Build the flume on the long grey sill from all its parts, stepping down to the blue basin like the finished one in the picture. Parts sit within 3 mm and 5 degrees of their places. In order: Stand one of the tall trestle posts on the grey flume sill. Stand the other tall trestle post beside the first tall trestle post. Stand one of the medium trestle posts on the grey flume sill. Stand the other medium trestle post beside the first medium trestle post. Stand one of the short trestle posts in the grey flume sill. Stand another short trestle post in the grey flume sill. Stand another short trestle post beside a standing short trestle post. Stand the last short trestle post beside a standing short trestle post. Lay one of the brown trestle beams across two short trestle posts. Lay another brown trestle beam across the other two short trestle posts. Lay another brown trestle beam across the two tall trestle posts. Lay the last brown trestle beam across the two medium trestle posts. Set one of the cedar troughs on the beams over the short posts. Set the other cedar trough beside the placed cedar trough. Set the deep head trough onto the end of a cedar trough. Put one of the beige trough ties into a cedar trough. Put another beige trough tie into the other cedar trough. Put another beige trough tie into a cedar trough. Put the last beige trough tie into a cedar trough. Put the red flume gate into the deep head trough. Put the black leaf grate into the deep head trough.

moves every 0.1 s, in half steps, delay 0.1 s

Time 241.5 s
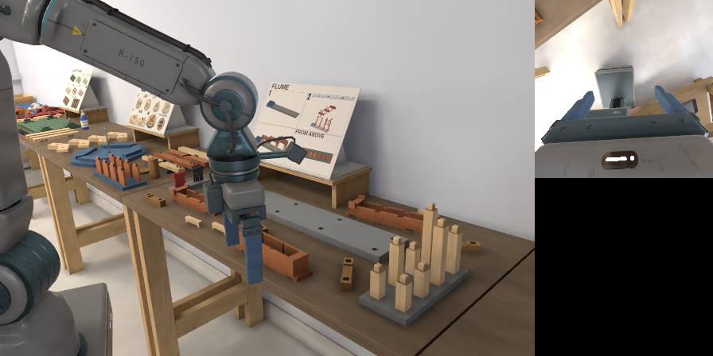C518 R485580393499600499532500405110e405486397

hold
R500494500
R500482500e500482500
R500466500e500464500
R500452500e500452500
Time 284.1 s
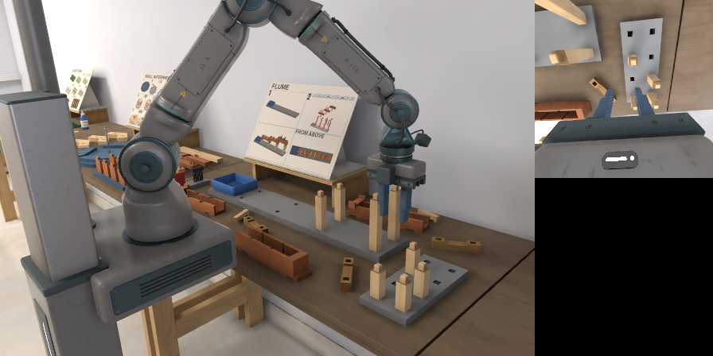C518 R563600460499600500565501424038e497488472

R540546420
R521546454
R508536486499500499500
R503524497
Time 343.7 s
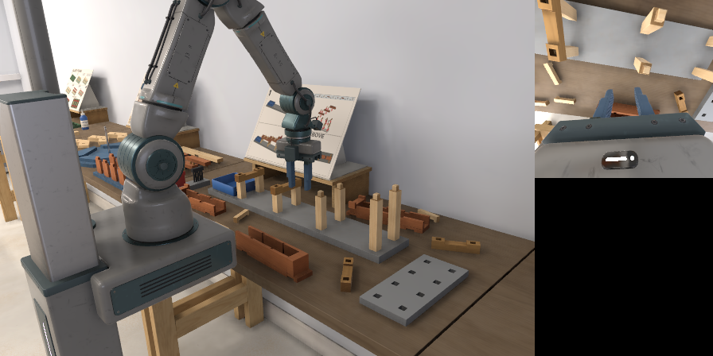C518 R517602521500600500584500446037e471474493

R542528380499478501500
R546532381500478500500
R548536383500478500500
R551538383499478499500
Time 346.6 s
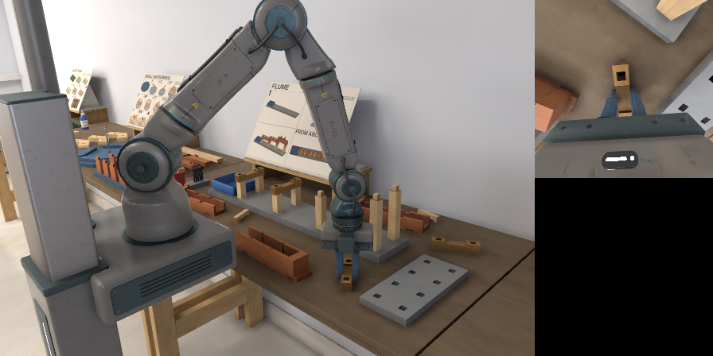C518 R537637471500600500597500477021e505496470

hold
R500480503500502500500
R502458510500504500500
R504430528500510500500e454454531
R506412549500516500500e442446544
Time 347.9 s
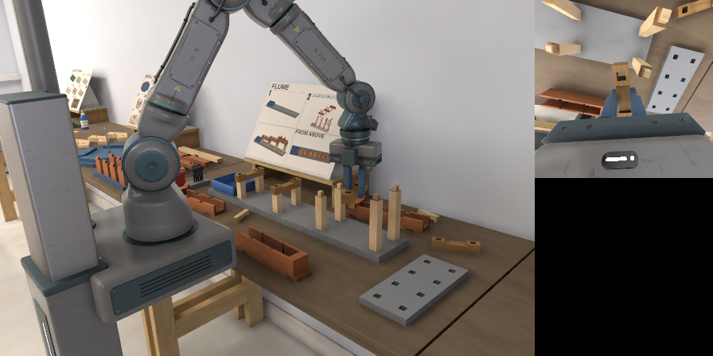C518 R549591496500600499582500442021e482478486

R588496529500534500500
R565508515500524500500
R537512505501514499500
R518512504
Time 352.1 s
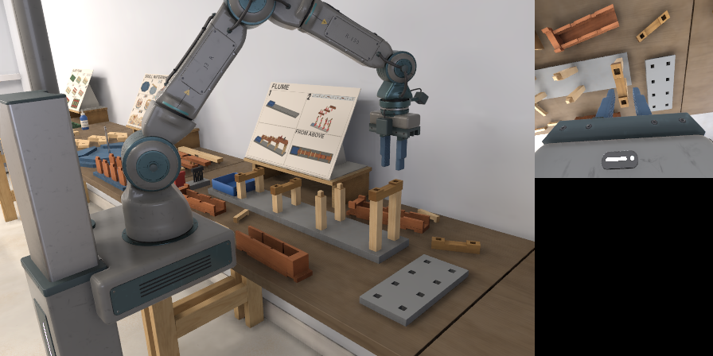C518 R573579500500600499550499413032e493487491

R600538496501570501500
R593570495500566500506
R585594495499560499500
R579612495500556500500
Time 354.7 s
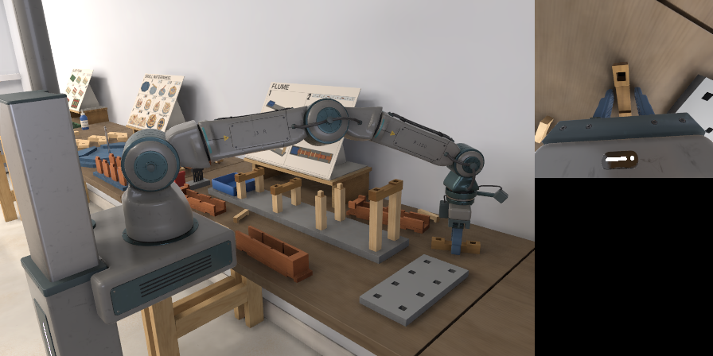C518 R610637498499600499464499407037e527550493

hold
hold
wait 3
R499482501500498500500
R496456507
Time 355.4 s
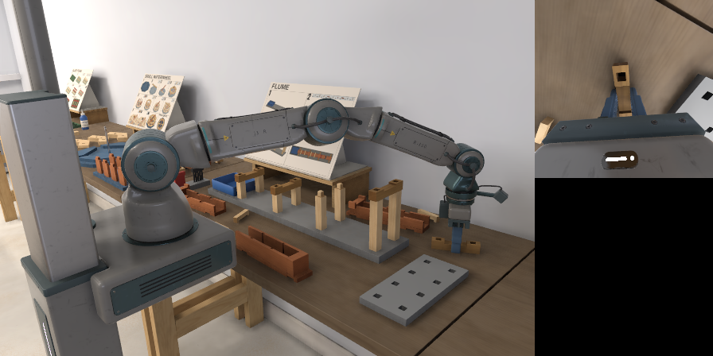C518 R610637498499600499463499407021e527549493

R488424522501492499500
R473408540500484500500
R455412562500474500500
R437426578500466500500
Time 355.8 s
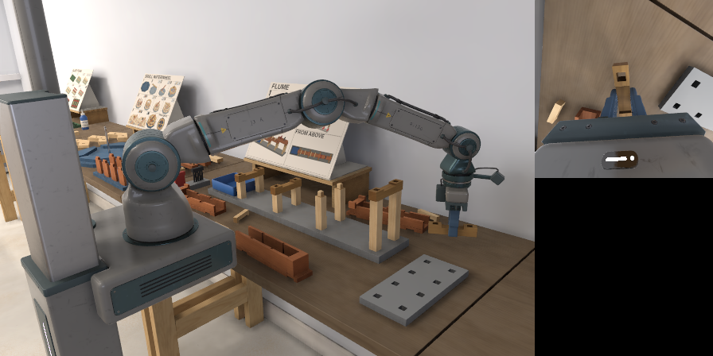C518 R607622503500600499471499404021e522532498

R421438580500460500500
R410442572499458501500
R400448559499456501500
R391454548499454501500
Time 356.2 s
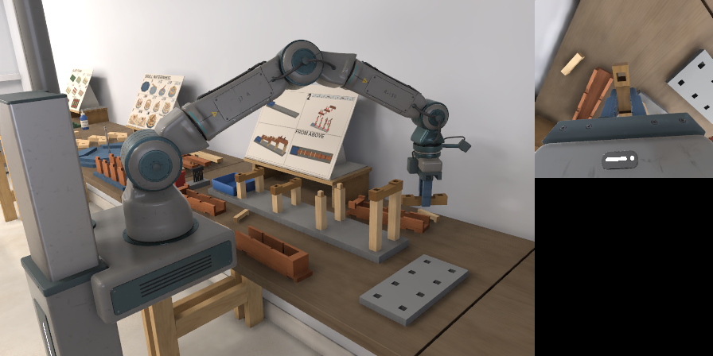C518 R590610519500600499499499400021e510511506

R385462537500454500500
R381466530500454500500
R379468526499454501500
R378468527500456503500
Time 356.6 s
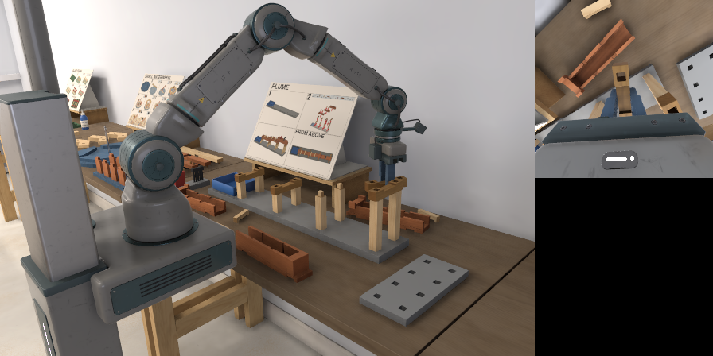C518 R567602526501600500531499405021e494493506

R379472531500456503500
R386480533499456501500
R410496528499464501500
R440514523499476501500
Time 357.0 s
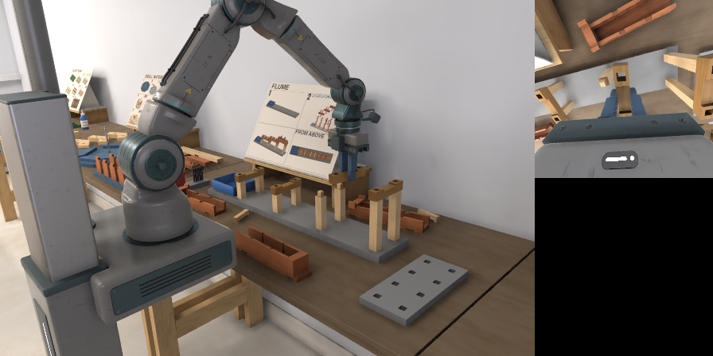C518 R543597533500600499559499419021e480482504

R471522514500488500500
R489520506500494500500
R497510500
hold
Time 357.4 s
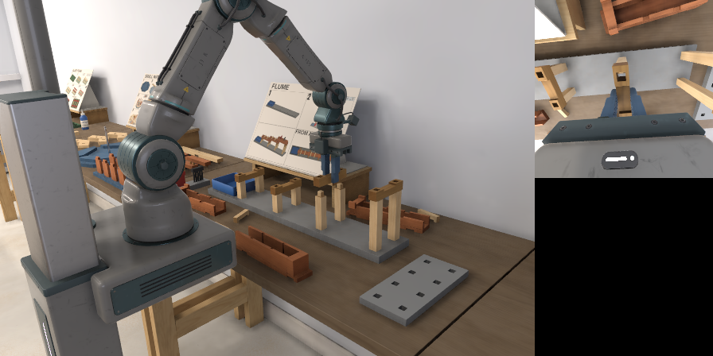C518 R537601535500600499566499425021e480482505

hold
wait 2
R500502500
R500508500
R500512500499502501500
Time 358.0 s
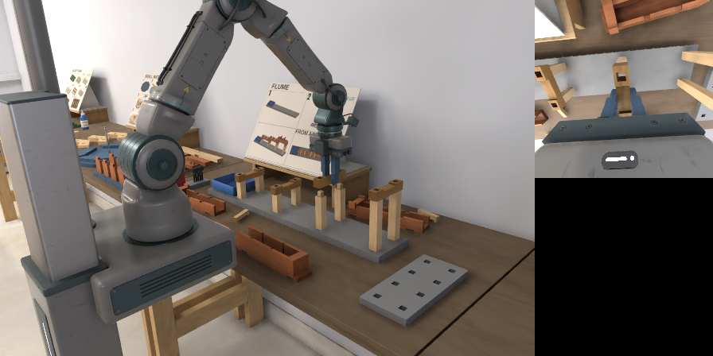C518 R537601535500600499566499424021e480483505

R503512500
R503510500
R500512500
R499512499
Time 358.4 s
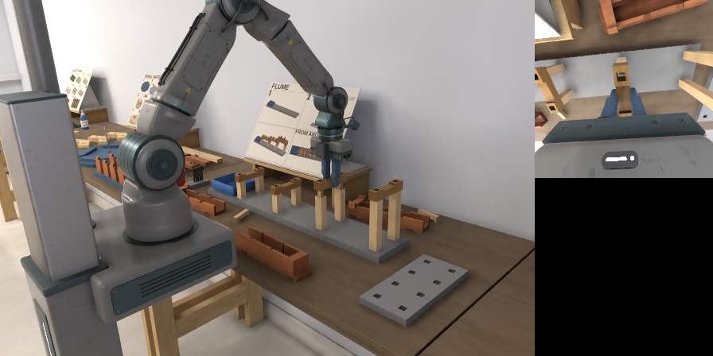C518 R538604535499600498565499424021e482484506

R500512500
R500512500
R500512500
R500512500
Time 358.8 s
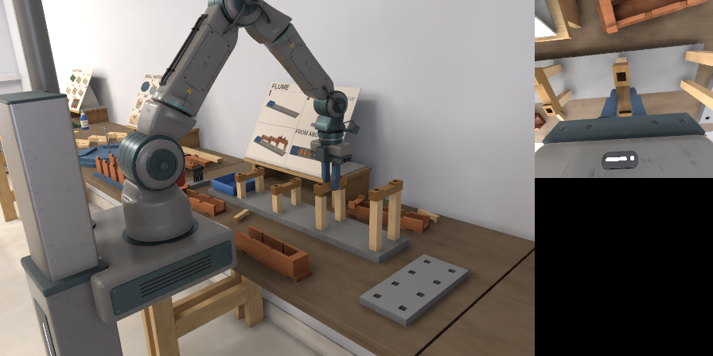C518 R537606535499600498565499424021e483485507

R500510500
R500508500
hold
hold
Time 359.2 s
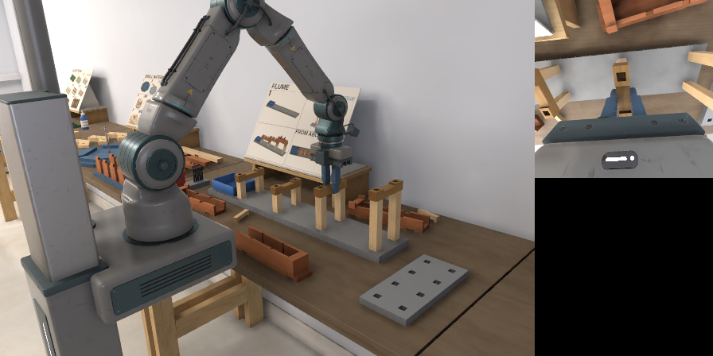C518 R537608535500600499565499424021e484486508

hold
R499502499500500500511
hold
hold
hold
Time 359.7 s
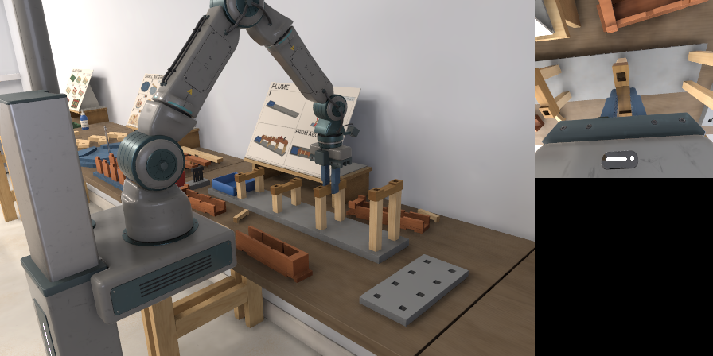C518 R537608535500600499565500424021e483485507

hold
hold
R500490500
R500466500
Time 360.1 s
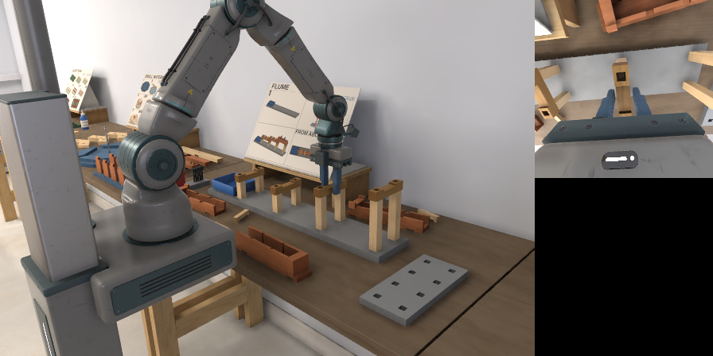C518 R537608535499600499565499424032e483485507

R503434500
R503398500500498500500
R511392503499484501500
R533416509500460500500e490488485
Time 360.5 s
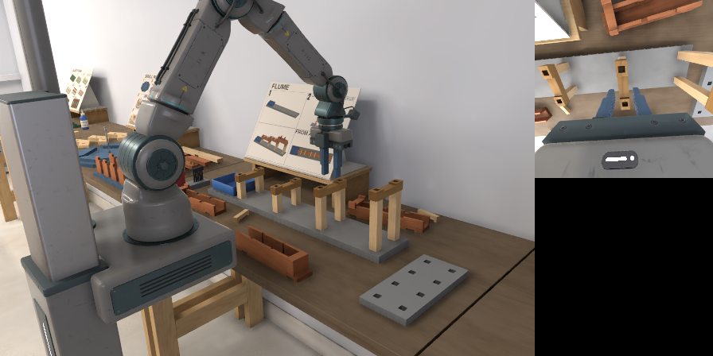C518 R538590535500600499568499427032e476479502

R553454514500440500500e520510497
R561482517500428500500
R563496515500426500534
R563500515500426500500
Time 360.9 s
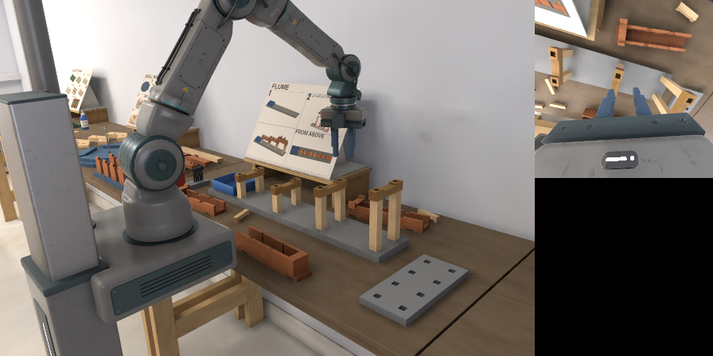C518 R550584538500600499594500465039e482482502

R564504517500426500500
R563508518501426499500
R561522517501426499500
R563544515500426500500
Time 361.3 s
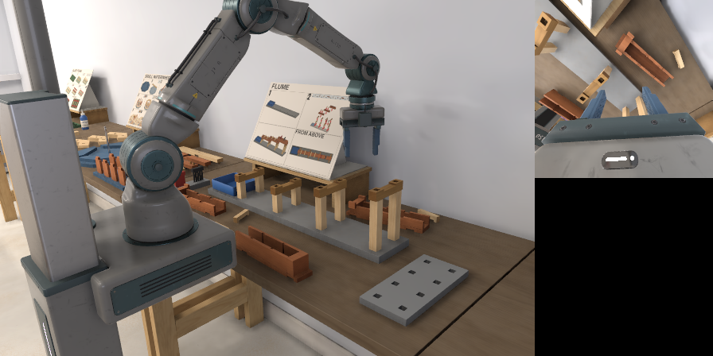C518 R562586542500600499599500517066e493490502

R563566515500426500500
R564582517500426500500
R557592515501432499500
R548608513501444499500
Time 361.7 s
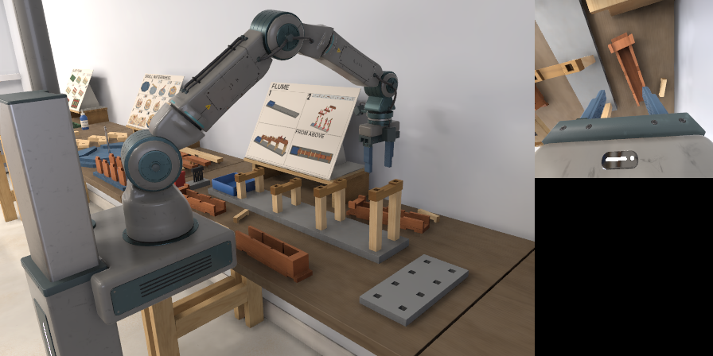C518 R575601545499600499578501563066e507506503

R533608509501460499500
R516590504
R504560501
R500536500
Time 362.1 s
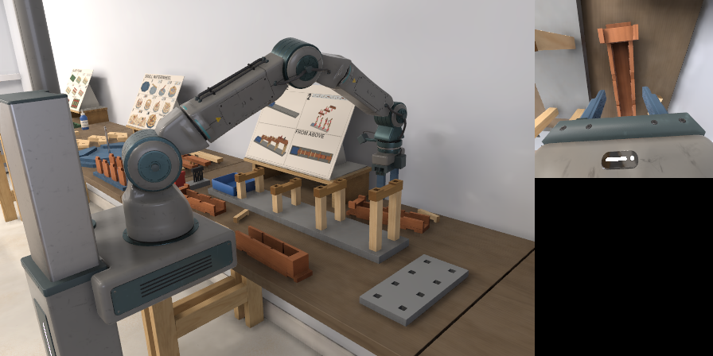C518 R579619546500600499565501576066e515518505

R499520501500500500500
R500510500
R500504500
hold
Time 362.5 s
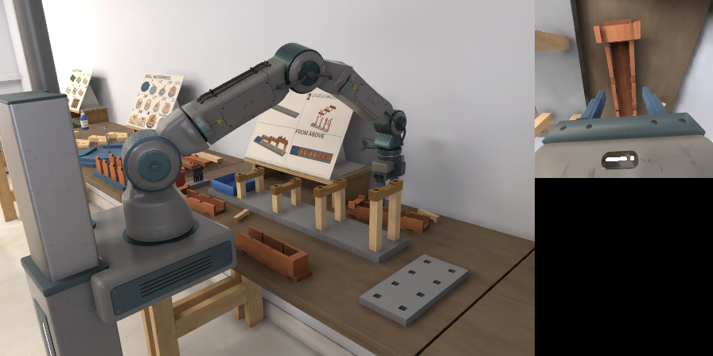C518 R579622546499600499565501576066e515520505

hold
hold
R499518499
R499538499
R500552500
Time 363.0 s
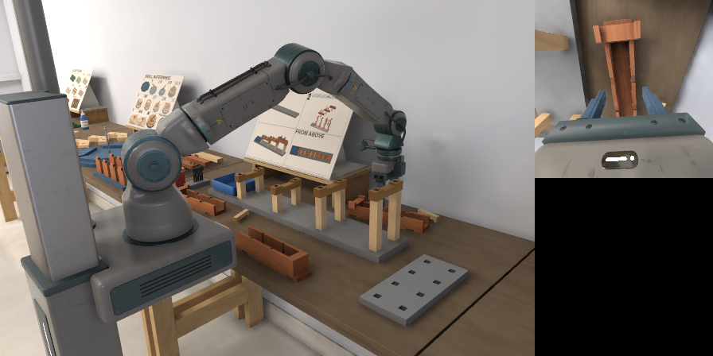C518 R579625546500600499565501576066e516522505

R501548501
R500536500
R500524500
R500514500
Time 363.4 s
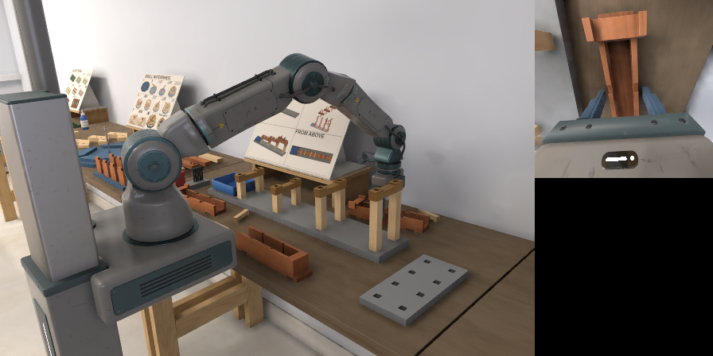C518 R579633546499600499565501576066e518527506

R500508500
hold
hold
R500500500500500500472
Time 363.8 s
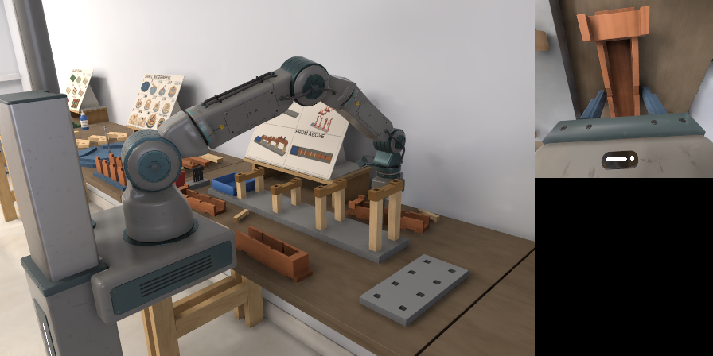C518 R579635546499600499565501576066e518528507

hold
hold
hold
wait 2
R499476499
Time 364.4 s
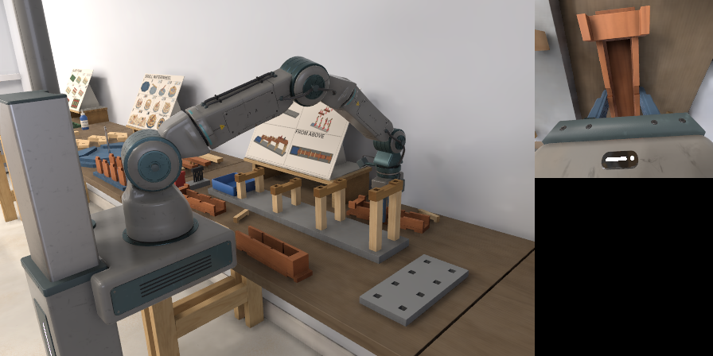C518 R579635546499600499565501576049e518528507

R494448497500504500500
R484410496501512499500
R473388494500520500500
R469372492500524500500
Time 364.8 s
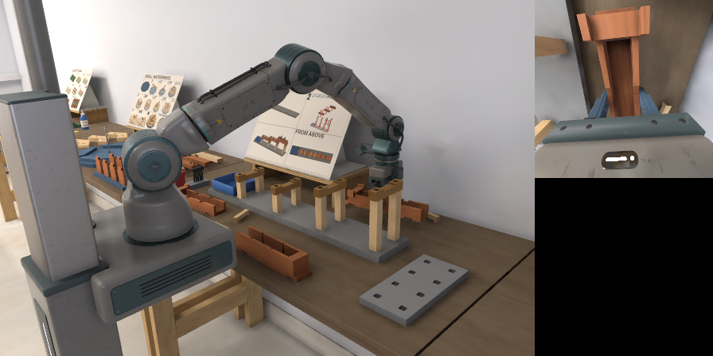C518 R577619545500600499571500571049e513515504

R464368491499526501500
R463368490499528501500
R459372491499532501500
R445390489500544503500
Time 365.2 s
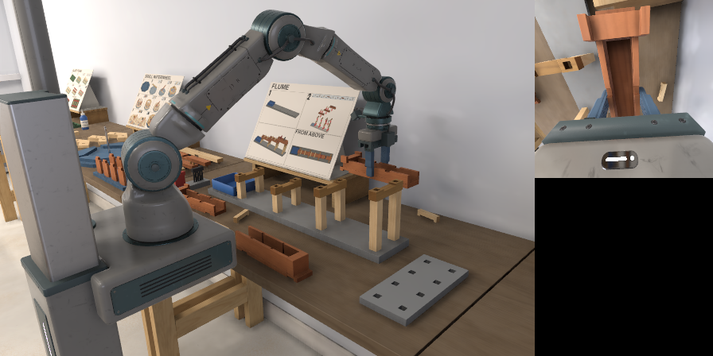C518 R569593543500600499583500555049e501498501

R427412486501558501500
R416444484501566501500
R412470488499570501500
R414498492499572501500
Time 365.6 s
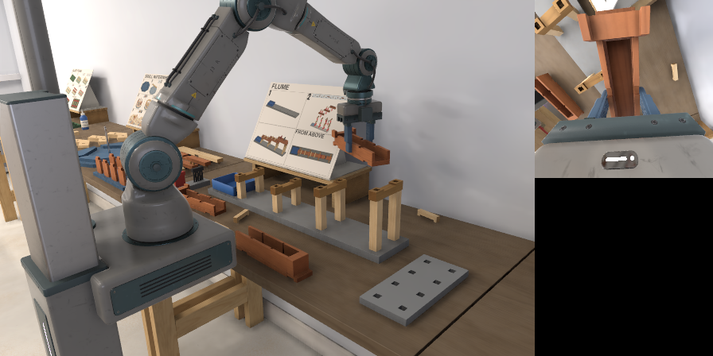C518 R553580541500600500599500514049e486484498

R416512498500574503500
R418520502501574501500
R422522506501572501500
R424524513499572501500
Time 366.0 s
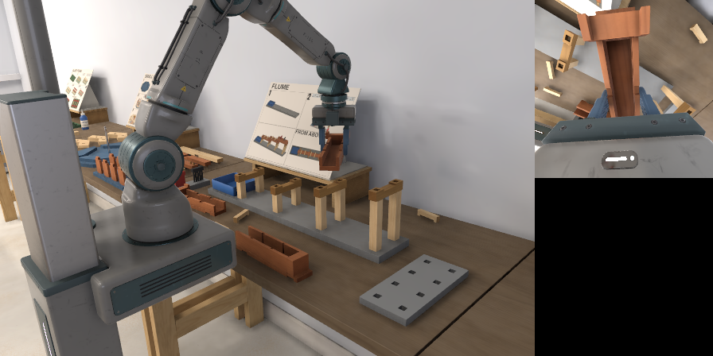C518 R537584541500600500593500463049e475478499

R427522519499574501500
R429524526499574501500
R433522533500572500500
R437524540501572501500
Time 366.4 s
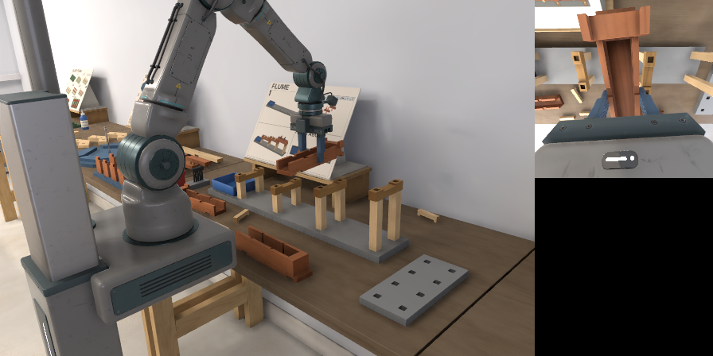C518 R522589546500600500562500422049e468476503

R440524545501572501500
R442524550500572500500
R443522557500572500500e469510548
R448524564500574500500
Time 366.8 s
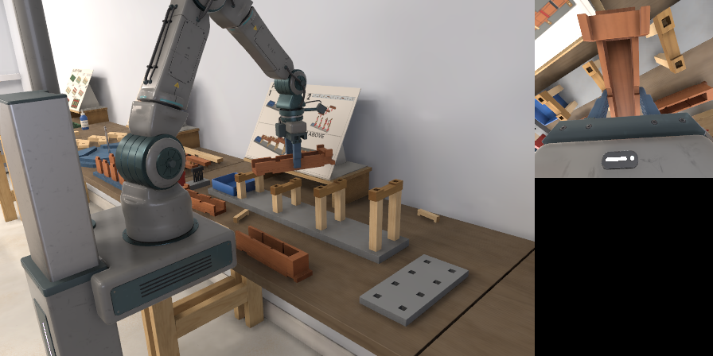C518 R511594556500600500516500401049e462477511

R451524569500574500500
R452524573500572500500
R453522576501572501500
R455522579501572501500
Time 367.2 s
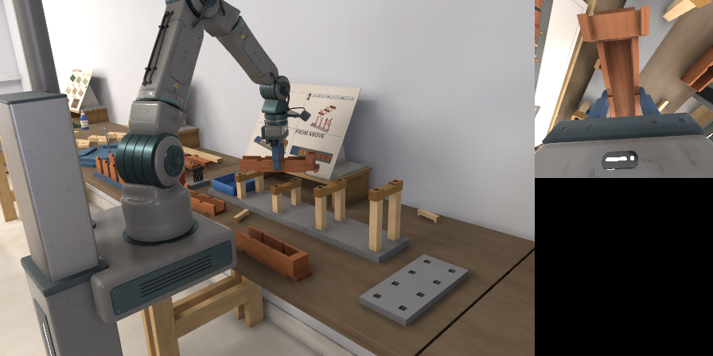C518 R501598571500600499465500406049e456481523

R458524579500570500500
R465526569500560500500
R473526552500546500500
R484522532501528501500
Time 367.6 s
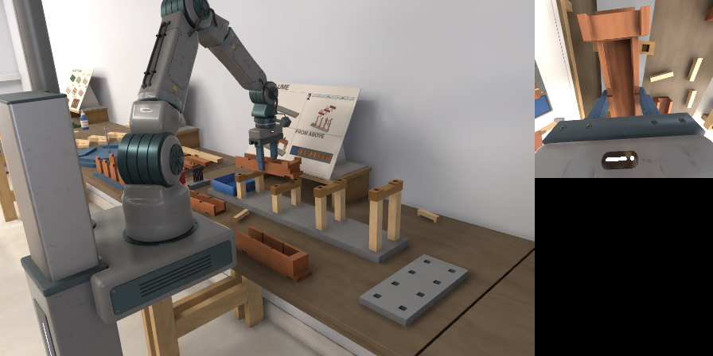C518 R494604585500600499429499429049e451488534

R492518517501514501500
R497510506500506500500
hold
hold
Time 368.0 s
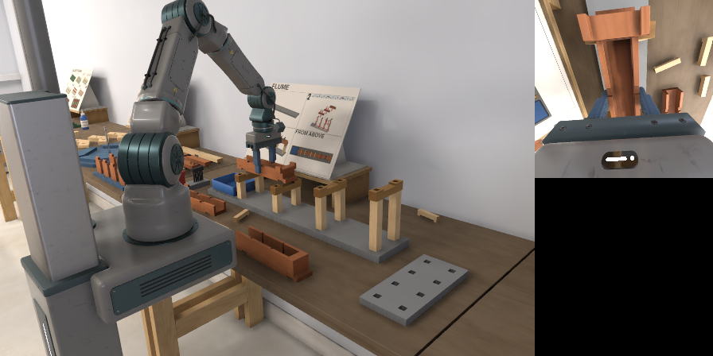C518 R493606587500600499424499435049e450490536

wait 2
R500500500
R500504500
R500508500500502500500
R500510500
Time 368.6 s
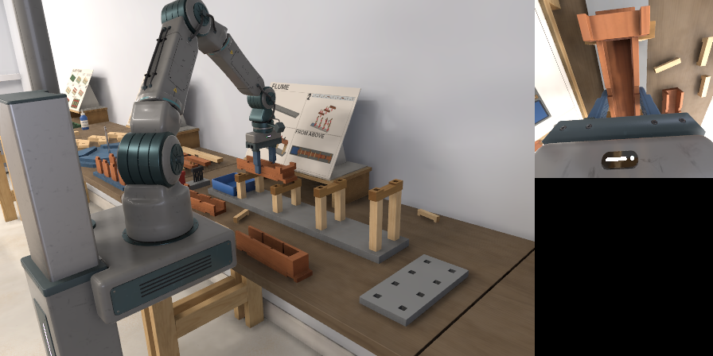C518 R493607587500600499424499435049e450491537

R499512499
R499512499
R500512500
R500512500
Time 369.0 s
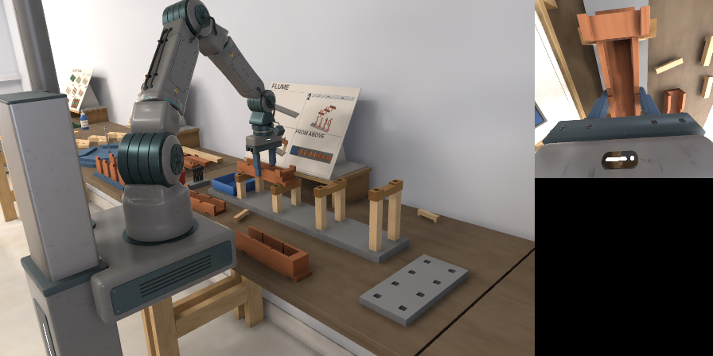C518 R493610587500600499424499435049e451492538

R500512500
R500508500
R500504500
hold
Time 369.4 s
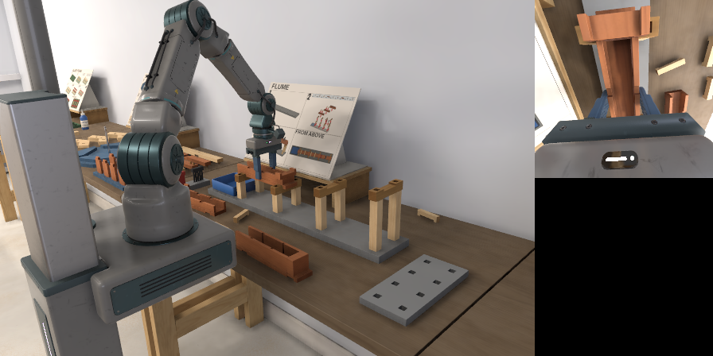C518 R493611587500600499424500435049e451493539

hold
R500502500500500500510
hold
hold
